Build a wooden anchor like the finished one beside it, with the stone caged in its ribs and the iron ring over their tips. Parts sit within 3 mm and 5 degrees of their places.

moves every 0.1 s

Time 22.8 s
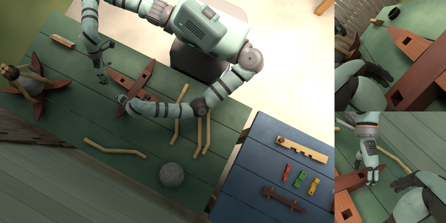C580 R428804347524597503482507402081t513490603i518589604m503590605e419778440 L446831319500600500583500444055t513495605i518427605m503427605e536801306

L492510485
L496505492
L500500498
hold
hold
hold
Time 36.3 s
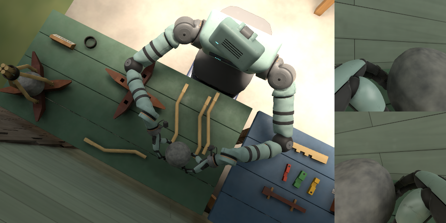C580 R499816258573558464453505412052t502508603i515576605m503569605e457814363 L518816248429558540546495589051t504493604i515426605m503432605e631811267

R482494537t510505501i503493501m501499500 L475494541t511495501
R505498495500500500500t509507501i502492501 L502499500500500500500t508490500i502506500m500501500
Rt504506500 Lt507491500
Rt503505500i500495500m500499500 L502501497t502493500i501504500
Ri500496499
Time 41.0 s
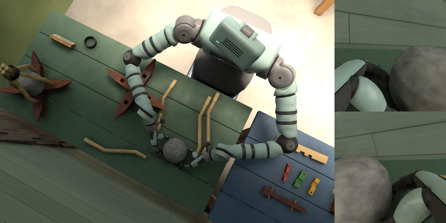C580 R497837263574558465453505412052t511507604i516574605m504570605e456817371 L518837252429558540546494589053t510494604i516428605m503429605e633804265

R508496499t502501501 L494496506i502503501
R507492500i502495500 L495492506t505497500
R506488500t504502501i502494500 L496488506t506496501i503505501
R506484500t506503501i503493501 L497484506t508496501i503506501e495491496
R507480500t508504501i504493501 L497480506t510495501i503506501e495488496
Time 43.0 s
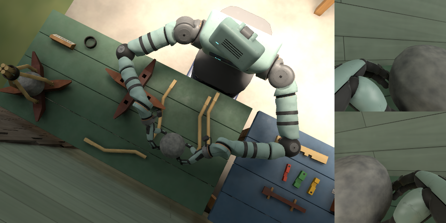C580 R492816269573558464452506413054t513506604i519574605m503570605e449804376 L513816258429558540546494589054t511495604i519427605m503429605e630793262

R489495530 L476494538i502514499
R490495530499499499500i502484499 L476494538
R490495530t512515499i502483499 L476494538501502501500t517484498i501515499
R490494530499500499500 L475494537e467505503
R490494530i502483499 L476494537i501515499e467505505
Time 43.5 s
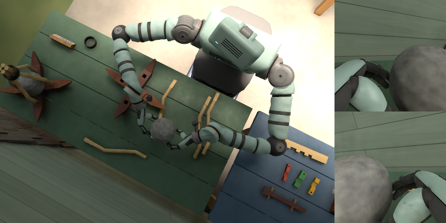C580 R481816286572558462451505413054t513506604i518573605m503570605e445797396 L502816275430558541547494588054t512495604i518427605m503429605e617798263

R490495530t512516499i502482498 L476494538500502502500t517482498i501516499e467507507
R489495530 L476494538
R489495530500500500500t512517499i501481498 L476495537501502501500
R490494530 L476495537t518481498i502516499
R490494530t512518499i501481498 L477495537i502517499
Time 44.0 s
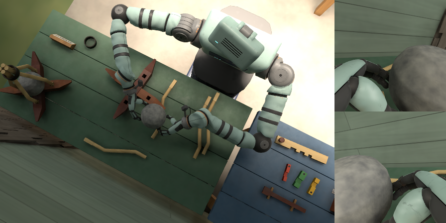C580 R471816303572558462450506414054t512506604i517573605m503570605e447785415 L491816291431558543549495587054t512495604i518427605m503429605e602801267

R490495530499500499500t513519499i502480498 L477495537t518480498
R490495530 L477494537501502501500i502518499e465500515
R490495531 L477494538t518479497e466498516
R490495530t514520498i502479498 L477495538e466500519
R490494530499500500500 L477495537500501501500t518479497i501519498e467500521
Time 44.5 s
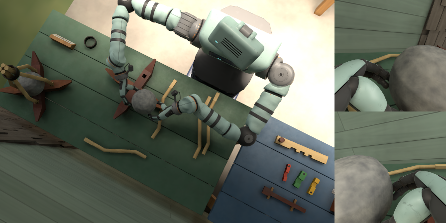C580 R460816321572558461449506414053t512506605i517573605m503570605e454790431 L480816308431558544550494586053t512494604i518427606m503429605e587802274

R491494529 L477495536e468499522
R491495529500500500500t514521498i503478498 L478495536501501501500t518478497i501520498e468499523
R491495528 L478495536e470499524
R492497525i503477497 L479497534500501501500e472499525
R494501522499499500500i502476497 L481500531t519477496i501520497e476499524
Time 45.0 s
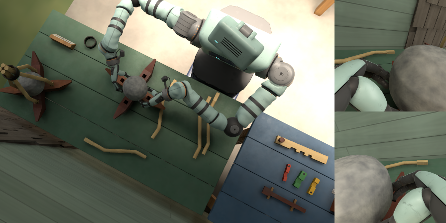C580 R449816337571558460447506415052t512507605i518573605m503570605e462797442 L469816324432558545552495585053t512494604i518428605m503429605e573803285

R500507513t514521497 L487507522e484503518
R506509503i502475497 L493510512
R509504497 L496506507t518476496i501520497
Ri502474497
Ri501474496
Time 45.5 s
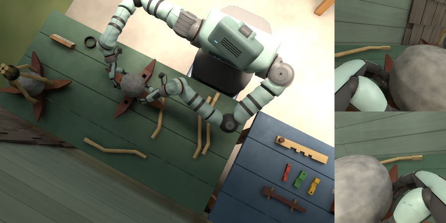C580 R446821341571558460447506415052t512507605i518573605m503570605e464800444 L467821329432558545552495585053t513494604i518429605m503429605e570805288

R510495498t515522496 Lt518475495
Ri501473496
R511498497 L497498506t518474495i501521497
R511501497 L497501505
R511503497i501472495 L497504505
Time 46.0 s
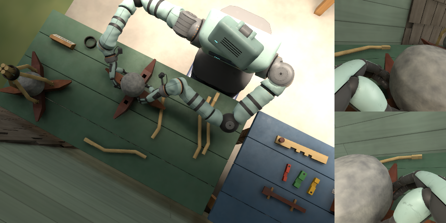C580 R446822342571558459447506416052t512507604i518573605m503570605e464801444 L467822329432558545552495585052t513494604i518429605m503429605e570806288

R511504497 L497506506501500501500t517474495
R511504497t514522496i501471495 L497505506t517473495
R510503496 L497503506
R509500497t514523496i501471494 L498501505i501522497
R508498499i500471494 L499499504
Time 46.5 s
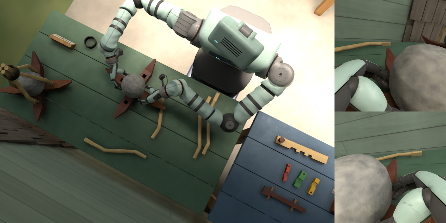C580 R446827342571558459447506415052t514507604i519573605m503570605e465804444 L467827329432558545552495585051t514493604i518429605m503429605e571809289

R506497500i500470494 L500497503
R504497500t512521497i500472495m500502500 L501496501t514476495i501518497m500498500
R502496501t512517498i500476496m500504500 L503495500t513480496i501513498m500496500
R501495503t510514498i500479496m500504500 L505495499t511483497i501509499e501496497
R497494505t508511498i500483496 L508495497t509486498i501506500
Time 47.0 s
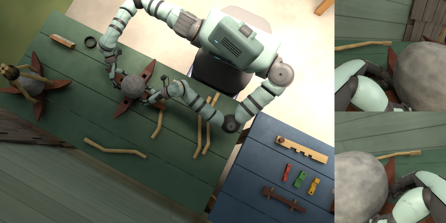C580 R445828343571558460447506415043t519513604i519564605m503573605e465804444 L469827328432558546553495585043t520487604i518436605m503427605e573809287

R494494506t505507499i501489498 L511495495t507490498i501504500
R497495504t503502500i501498500 L508496497t505495499i501499500
Rt497495501i500515503 Lt504501500i499489501
Rt497490501i499521502 L500499499t499506500i499486500
R500498500t491487501i498519501 Lt497509501
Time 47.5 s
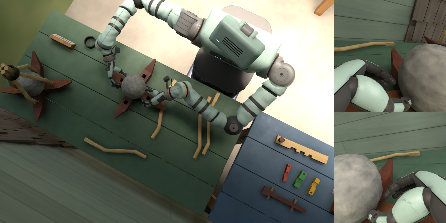C580 R443827345571558460448505415040t522516604i519563605m503574605e465804443 L472826327432557546552495585039t525480604i519432606m503426605e575809286

Rt491489500 Lt495511501
Rt493492500i499505500 Lt490511501i499497500
Lt491509500
Rt498498500 Lt493506500
R501497501t499499500 L502496500
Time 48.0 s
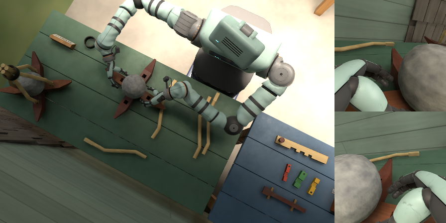C580 R443827345571558460448505415057t513505605i518574605m503574605e465804443 L472827327432557545552495585056t514494605i518425605m503425605e575809286

R499491502 L504489499
R497483503 L506480498
R498475503 L506469497e499483493
R500471502 L507460497e498476491
R501472501 L517462488499499500500e507480485
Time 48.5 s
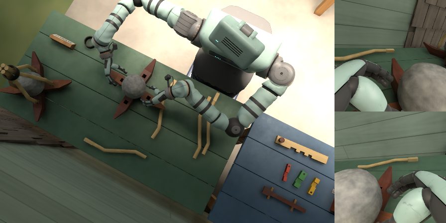C580 R441817346571558460448505415058t513504605i518574605m503574605e464799444 L474814325432557545552495585058t513496605i517425605m503425605e575803282

R501477500 L529468479498498500500e519486479
R502486500 L536473473498497500500e527487476
R502494500 L538475472498497500500
L538476472498497499500
L538476472498497499500
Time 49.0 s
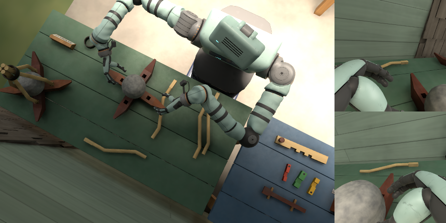C580 R441812345571558460448505415058t513504605i518574605m503574605e463797444 L492800311430559540548498588058t513496605i517425605m503425605e590795270

L538476472497497500500
L538476471497497500500e539481484
L538476471498497499500
L539476472498497499500
L539476472498497499500
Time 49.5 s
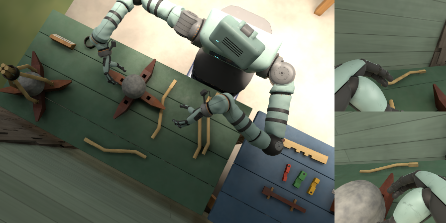C580 R441812345571557460448505415058t513504605i518574605m503574605e463797444 L513787294428561533542502591058t513496605i517425605m503425605e612786262

L538476471498497499500
L538476471497497500500
L538476471497497500500
L538476472498497499500
L538476472498497499500
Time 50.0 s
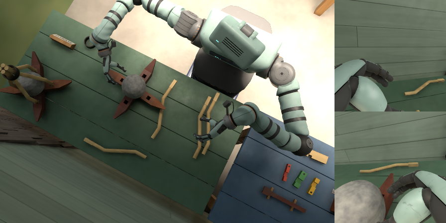C580 R441812345571557460448505415058t513504605i518574605m503574605e463797444 L533775278427563526537505593058t513496605i517425605m503425605e638777262

L538476472498497500500
L538476472498496500500
L538476471497496500500
L537476472497497499500
L537476472498497499500e527494516
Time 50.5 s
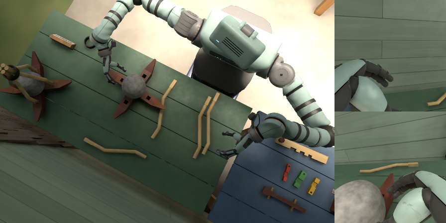C580 R441812345571557460448505415058t513504605i518574605m503574605e463797444 L554762262426565518531509594058t513496605i517425605m503425605e660770271

L537476472498497500500
L537478473497497500500
L535478474497497500500
L529482479498497499500
L521487485
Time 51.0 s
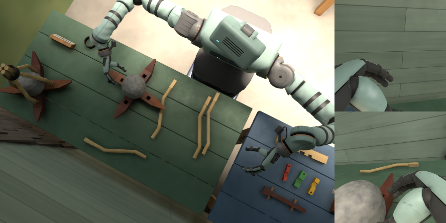C580 R442812345571557460448505415058t513504605i518574605m503574605e463797444 L573751247426566512527513595058t513496605i517425605m503425605e672766280

L511492492
hold
hold
L501499502
hold
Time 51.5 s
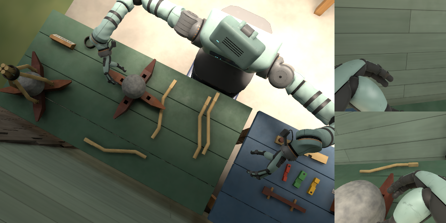C580 R441812345571558460448505415058t513504605i518574605m503574605e463797443 L575749244426566511526513596058t513496605i517425605m503425605e673766281

hold
L502499500
R502498500 L503500500
hold
hold
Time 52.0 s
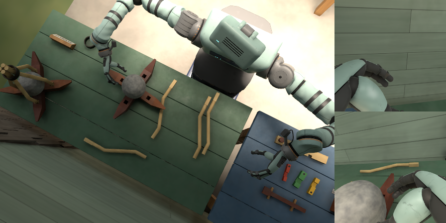C580 R442812345571558460448505415058t513504605i518574605m503574605e463797444 L576749244426566511526513596058t513496605i517425605m503425605e673766282

hold
R500498500500501500500
R496500499500503501500
R487502497501507502500
R475504495501512504500
R464506494501517508500
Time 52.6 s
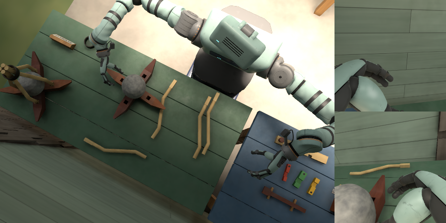C580 R435813343565560453439504421058t513504605i518574605m503574605e462796443 L576749244426566511526513596058t513496605i517425605m503425605e673766282

R453506494500522511500e496498495
R444502495499525514500e495500493
R439496498496526518500e495497494
R437488501493525522500e495496494
R440479503491522526500e494494493
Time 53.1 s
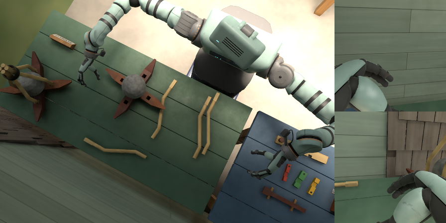C580 R402813340519569430413479455058t513504605i518574605m503574605e460795440 L576749244426566511526513596058t513496605i517425605m503425605e673766282

R448470504489518529500e494493493
R459465504488511530500e494495492
R473464502489504530500e494498491
R485466499490499529500e495498492
R497470497493493526500e495497491
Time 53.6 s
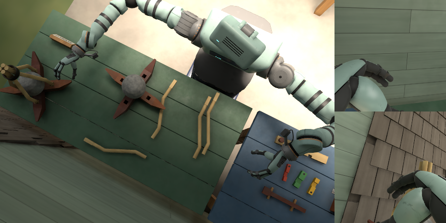C580 R381796340475550417433429478058t513504605i518574605m503574605e457791436 L576749245426566511526513596058t513496605i517425605m503425605e673766282

R506477495496490523500e496501493 L501499500
R512485493498488519500e497504493
R514492495500488514500e497501494
R513497497502489510500e497498495
R510498498502492507500e497497496
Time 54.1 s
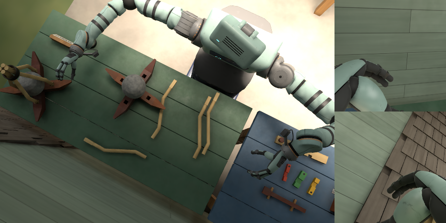C580 R386789337479540411465412469058t513504605i518574605m503574605e455791433 L576749245426566511526513596058t513496605i517425605m503425605e673766282

R506498498501496504500e498498497
R503498500500498501500e499499498
Re499500498
hold
hold
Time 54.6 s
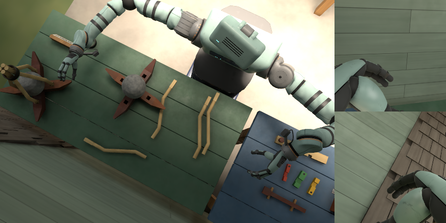C580 R388789337481540410469411467058t513504605i518574605m503574605e455790433 L576749244426566511526513596058t513496605i517425605m503425605e673766282

R505505490501498497500t500502500i500497500m500497500
R510511478501496493500t500508500i500492500m500492500
R516514468502494491500t500511500i500488500m500488500
R521514460503492490500t500511500i500489500m500489500
R524512457504492491500t500505500i500495500m500495500
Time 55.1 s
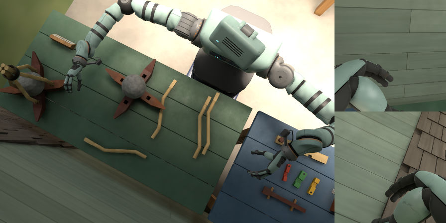C580 R393795325492543410462416462042t513512605i517566605m503566605e451790426 L576749244426566511526513596058t513496605i517425605m503425605e673766282

R526509457504491491500t500503500i500497500m500497500
R528507457504491491500t500500499i500499500m500500501
R529506457505491493500t500506499i500495499m500497500
R531506457506491493500t500502500i500499500m500499500
R532506457506490494500t500506499i500496499m500497499
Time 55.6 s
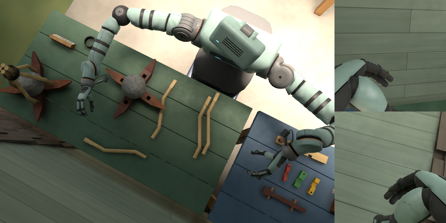C580 R410802298517551415456427448029t513518604i517559605m504560605e446788411 L576749244426566511526513596058t513496605i517425605m503425605e673766282

R532505458506490495500t500500501i500502501m500501500
R533505459507490495500t500499500m500501500
R535506460508489495500m500501500
R535507461509489496500
R536508462510489498500
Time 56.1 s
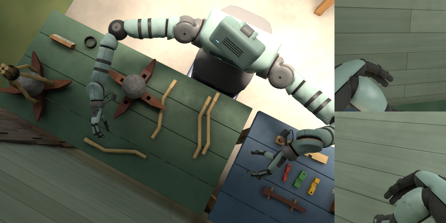C580 R429807275538559429462440430030t513518604i517561606m503561605e444784390 L576749244426566511526513596058t513496605i517425605m503425605e673766282

R536509463511488499500
R535512467512488500500
R533514470514488502500
R529516476514489505500
R523516481514491507500
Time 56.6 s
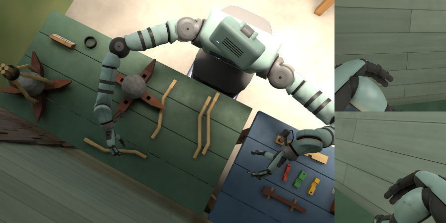C580 R446814259550572452479456413031t513518604i517561606m503561605e448777367 L576749244426566511526513596058t513496605i517425605m503425605e673765282

R515516488514492508500
R508516493514493510500
R502514496514495512500
R496511499513497514500
R490508503511499515500
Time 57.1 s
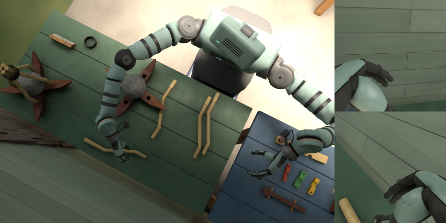C580 R451825254540590480497479402031t513518604i517561606m503561605e455771352 L576749244426566511526513596058t513496605i517425605m503425605e673765282

R485504505510500515500
R480498506510502516500
R478494506508503517500
R478495506506504516500
R480500505505504514500
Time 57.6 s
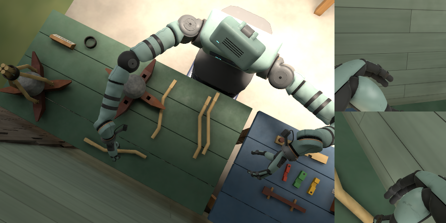C580 R438826257508600497497497400031t513518604i517561606m503561605e460763347 L576749244426566511526513596058t513496605i517425605m503425605e674765282

R488510503503502509500
R496518502
R499513502
hold
hold
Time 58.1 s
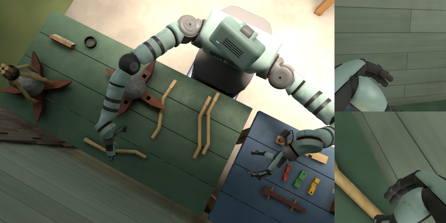C580 R434832257500600500496500400031t513518604i517561606m503561605e460765345 L576749244426566511526513596058t513496605i517425605m503425605e673765282

R502498502
R502500502
R501507501
R500513501
R500515502
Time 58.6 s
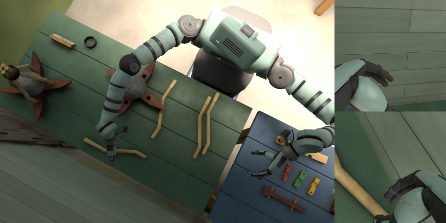C580 R434835257500600500496500400031t513518604i517561606m503561605e460767345 L576749244426566511526513596058t513496605i517425605m503425605e673766282

R500513502500501500500t500503500i500495499m500498500
R501507502t500505500i500493499m500495500
R501502502
Rt500504500i500495500m500495500
Rt500504500i500496500m500495500
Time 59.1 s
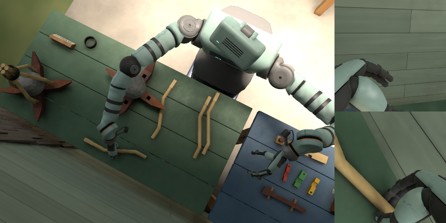C580 R434840257500600500495500400020t513522604i517554605m504556605e460770344 L576749244426566511526513596058t513496605i517425605m503425605e674765282

Ri500496500m500495500
Rt500503500i500495500m500495500
Rt500499500i500501500m500495500
Rt500502500i500499500m500500499
Rt500507498i500497499m500500499
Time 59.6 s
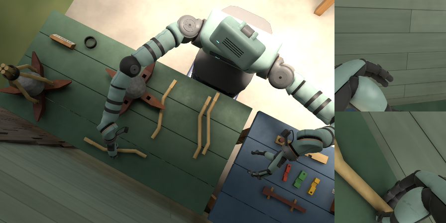C580 R434840257500600500495500400016t513523605i518552605m503551605e460770344 L576749244426566511526513596058t513496605i517425605m503425605e673765282

Rt501512497i500494498m500499499
R501497501t501512497i500494498m500497499
R501490501i500493498m500496499
R501482502
R501476503
R501473502
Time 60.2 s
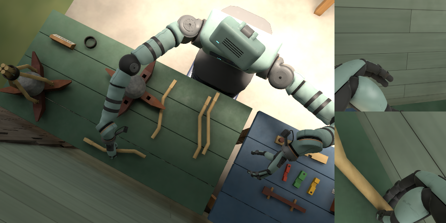C580 R434833257500600500495500400013t513525604i518551605m503552605e460766345 L576749244426566511526513596058t513496605i517425605m503425605e674765282

R501476501
R501481501
R501489502
R500495502
hold
